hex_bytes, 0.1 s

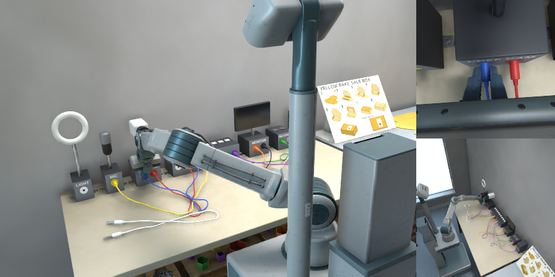R -302 650 1350, -22 86 46, 90 0 43, 12. Base. Camera 703, -2 35 94, 100 6 0

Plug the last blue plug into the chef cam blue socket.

800800800800800800FF4800800800
